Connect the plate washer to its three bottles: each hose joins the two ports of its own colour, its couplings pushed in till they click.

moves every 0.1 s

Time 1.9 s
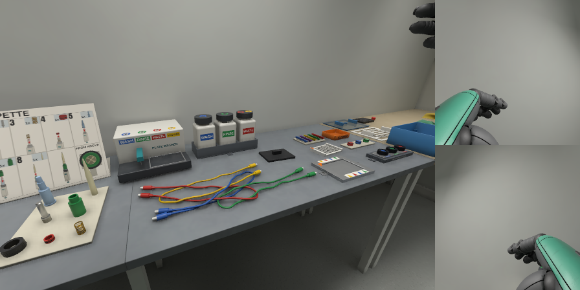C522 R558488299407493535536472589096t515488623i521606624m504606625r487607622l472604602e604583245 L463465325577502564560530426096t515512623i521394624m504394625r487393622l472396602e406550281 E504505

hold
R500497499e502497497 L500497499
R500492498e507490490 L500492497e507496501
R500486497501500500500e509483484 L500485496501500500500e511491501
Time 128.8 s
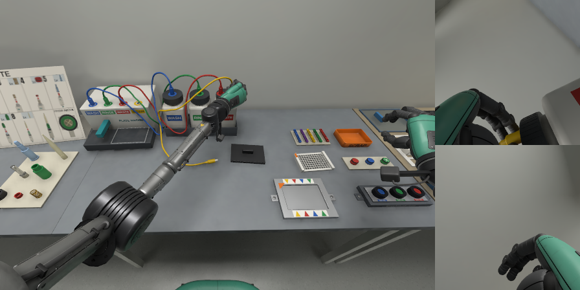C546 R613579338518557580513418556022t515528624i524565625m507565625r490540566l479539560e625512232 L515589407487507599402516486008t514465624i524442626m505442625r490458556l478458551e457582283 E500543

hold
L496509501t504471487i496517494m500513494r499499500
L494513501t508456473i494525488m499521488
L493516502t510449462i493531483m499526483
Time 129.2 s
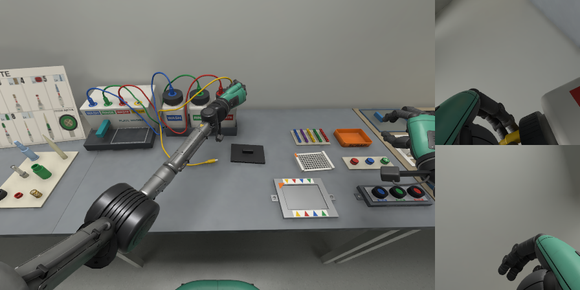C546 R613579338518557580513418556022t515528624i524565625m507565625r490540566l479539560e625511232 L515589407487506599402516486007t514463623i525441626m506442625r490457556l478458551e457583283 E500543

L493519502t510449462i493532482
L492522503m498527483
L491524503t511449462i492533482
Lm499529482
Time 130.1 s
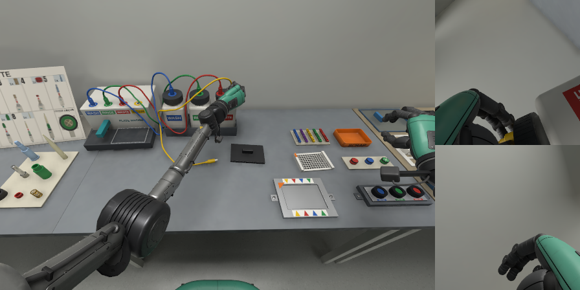C546 R613579338518557580513418556022t515528624i524565625m507565625r490540566l479539560e625512232 L514591408488505599402517487006t513461623i525440626m505440626r490457556l478458551e463583281 E500543

L495511501t506469485i496519492m500517491r500501503l500501501e488502502
L498506501t503497499i499502498m501502498r500501504l501502505e485500505
L500501501498499501500t502510501i499495498m501495499r500502508l501502508e485498506
L501499500t502511501i499495499m501495500e488497505
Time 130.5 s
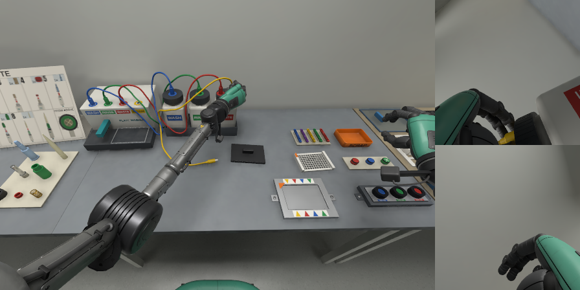C546 R613579338518557580513418556022t515528624i524565625m507565625r490540566l479539560e625511231 L515591407486507599402516485011t514464623i524438626m506438625r490459561l479460556e458583282 E500543

Lt502511501i499496499m501496500r500501505e494498503
Lt500504501i500498500m501497500
Lm500499500
L500499500t500498500i500501500m500501500
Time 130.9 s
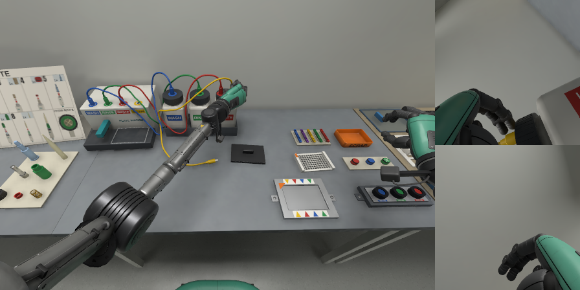C546 R613579338518557580513418556022t515528624i524565625m507565625r490540566l479539560e625511231 L515591407486508599402515485025t515473625i523434625m507433625r490460566l479461559e457582282 E500543

hold
hold
L501496489
L502494476500499499500
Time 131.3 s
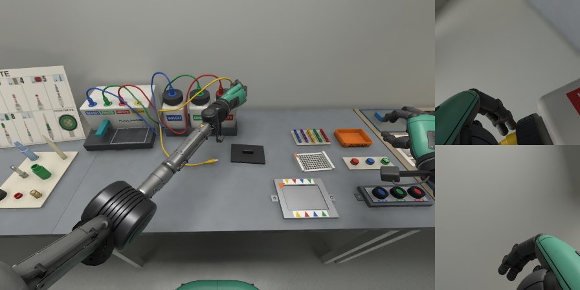C546 R613579338518558580513418556022t515528624i524565625m507565625r490540566l479539560e625511231 L515589405486507599402515485022t515472624i523435625m507434625r490460566l479461559e453582283 E500543

L500494462497496495500
L499490455493493490500
L497488454490490487500
L495486458489488485500
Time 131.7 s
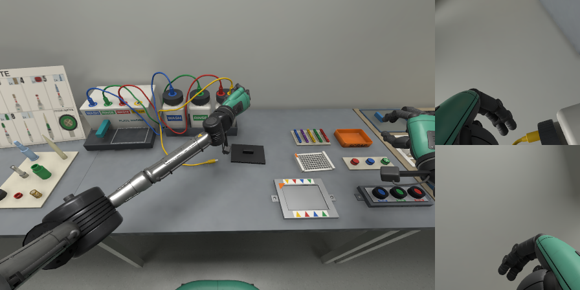C546 R613579338518557580512418556022t515528624i524565625m507565625r490540566l479539560e625511231 L515587388479518596406525475022t515472624i523435625m507434625r490460566l479461559e438586280 E500543

L493489465488486484500
L491495471487486484500
L490501479487486484500
L490506485488485483500e512510489
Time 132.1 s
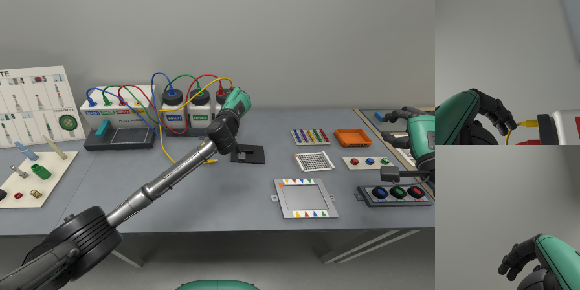C546 R613579338518557580513418556022t515528624i524565625m507565625r490540566l479539560e625511231 L511586375468541585420537452022t515472624i523435625m507434625r490460566l479461559e440592273 E500543

L490510489488485483500e507503497
L490513491488486484500e502499502
L489513493488486484500e502498503
L489515493488486484500e501498503
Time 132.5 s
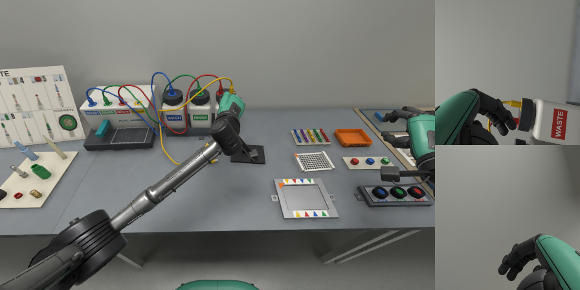C546 R613579338518558580513418556022t515528624i524565625m507565625r490540566l479539560e625511231 L506592370465563569442544431022t515472624i523435625m507434625r490460566l479461559e441592273 E500543

L489514493488486484500e501499502
L489514492488487484500e500498503
L490515492487487484500e499498502
L489515493487487484500e497497503
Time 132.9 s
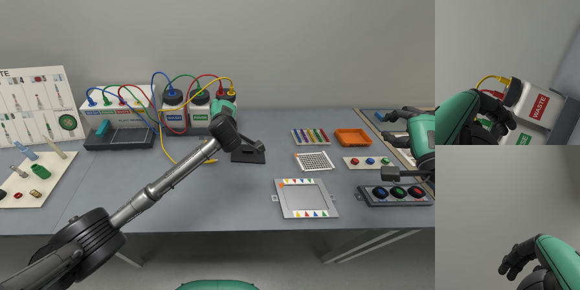C546 R613579338518557580513418556022t515528624i524565625m507565625r490540566l479539560e625511231 L502598366470582550467540414022t515472624i523435625m507434625r490460566l479461559e441592274 E500543

L488515493488486484500e497498502
L488515493488486484500e493497503
L488515493488487484500e490495505
L488516493487487484500e490497502
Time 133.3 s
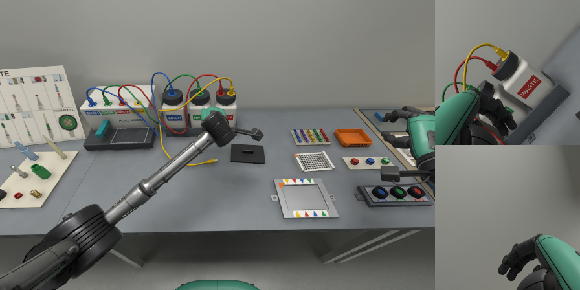C546 R613579338518557580513418556022t515528624i524565625m507565625r490540566l479539560e625511231 L498606362483594529494528404022t515472624i523435625m507434625r490460566l479461559e438590275 E500543

L488520492487487484500e490499500
L488525492488487484500e491503496
L489533492489487485500e495508489
L491539492490489487500e499511485
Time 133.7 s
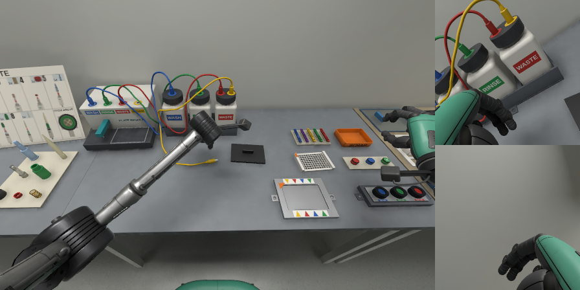C546 R613579338518558580513418556022t515528624i524565625m507565625r490540566l479539560e625511231 L494616358502599510517510402022t515472624i523435625m507434625r490460566l479461559e435592273 E500543

L494534494493492491500e500509487
L497525496495495494500
L498513498
hold
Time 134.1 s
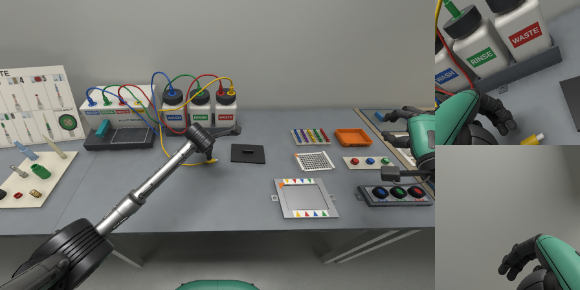C546 R613579338518558580513418556022t515528624i524565625m507565625r490540566l479539560e625511231 L492627356512599503525500403022t515472624i523435625m507434625r490460566l479461559e435594269 E500543

hold
hold
L502509501
L503518502e498499501
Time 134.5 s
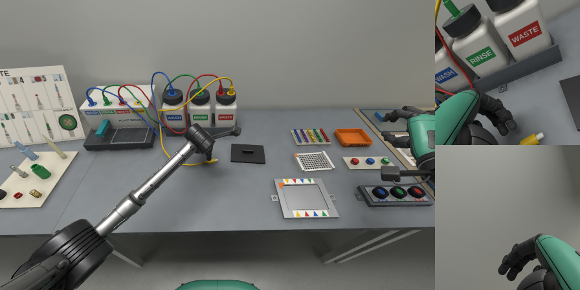C546 R613579338518557580513418556022t515528624i524565625m507565625r490540566l479539560e625511231 L492629356511599503525500403022t515472624i523435625m507434625r490460566l479461559e435595269 E500543

L502522501e494497503
L500519501e494498501
L500517500e498500498
L500513499
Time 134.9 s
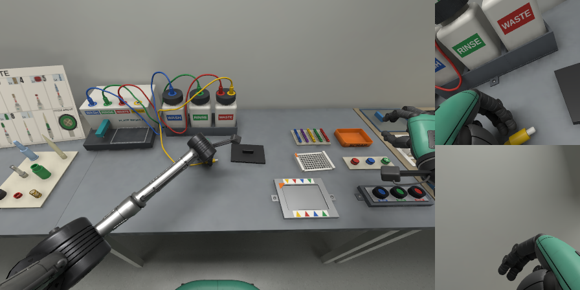C546 R613579338518558580513418556022t515528624i524565625m507565625r490540566l479539560e625511231 L493637357511599503525500403022t515472624i523435625m507434625r490460566l479461559e434594269 E500543

L500507499
hold
hold
Lt499500500m499500501
Lt499498500i500501501m500502501
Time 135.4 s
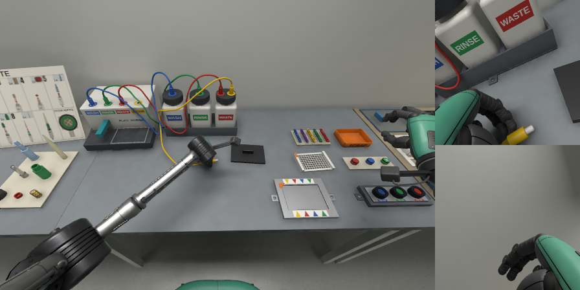C546 R613579338518557580513418556022t515528624i524565625m507565625r490540566l479539560e625511231 L493638357511599503525500403022t515471624i523435625m506435625r490460566l479461559e434594269 E500543

Lt500495500i500503501m500504501
L500504499i500504500
Lt500495500i500506499m500505500
Lt500495500i500506500m500505500
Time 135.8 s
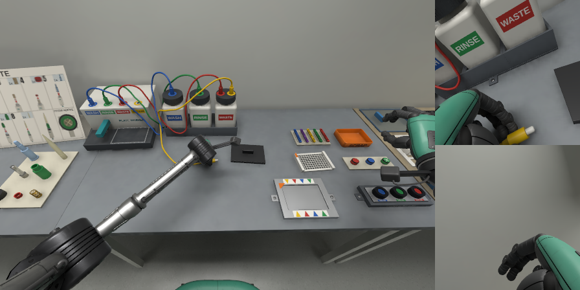C546 R613579338518557580513418556022t515528624i524565625m507565625r490540566l479539560e625511231 L493638357511599504525501403012t515467625i523440625m507439625r490460566l479461559e434594269 E500543

Lt500501500i501500500
Lt500501500i500499500m500504501
Lt501491497i499506498m499503499r500500499
Lt502480493i498511497m499506497r500500497l500500497
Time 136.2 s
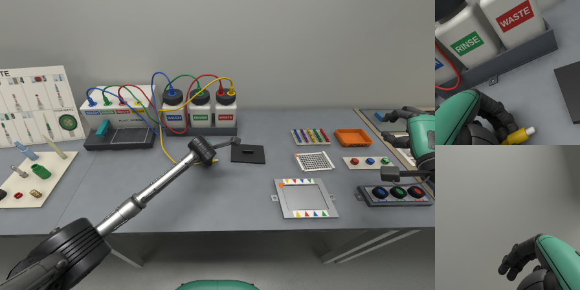C546 R613579338518557580513418556022t515528624i524565625m507565625r490540566l479539560e625511231 L493638357511599504525501403010t515466624i524441626m506442625r490460565l479461559e434594269 E500543

Lt503474489i498513495m499509495
Lt503476490i498513495r500500497l501500497
Lr500500497l501499498
Lt503477491l501499498
Lr500500497l500500498
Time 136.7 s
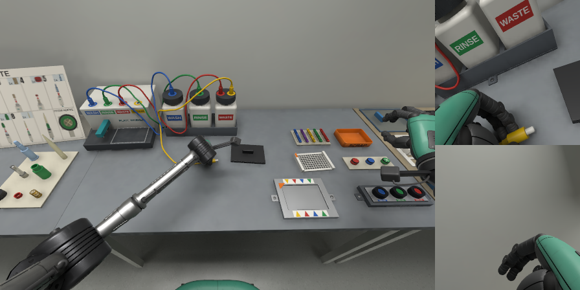C546 R613579338518557580513418556022t515528624i524565625m507565625r490540566l479539560e625511231 L493639357511599503525500403008t515464624i524441625m506442624r490460561l479460555e434594269 E500543

Ll500500498
Lr500499497l500500498
L500501499500500500500
L500492499500501502500r500499498l500499498
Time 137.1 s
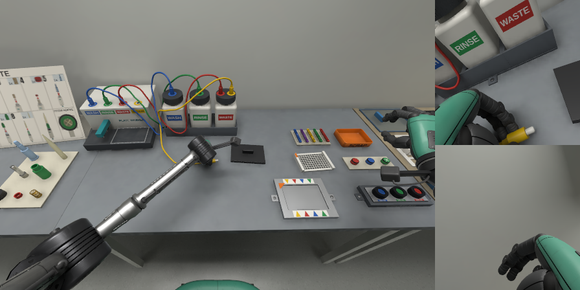C546 R613579338518557580513418556022t515528624i524565625m507565625r490540566l479539560e625511231 L493638357511599504525501403008t515464624i524441625m506442624r490459558l479460553e434594269 E500543

L499479499501503504500
L494463502504506509500
L487456505505508513500r500499499l500499499
L478460508506510517500
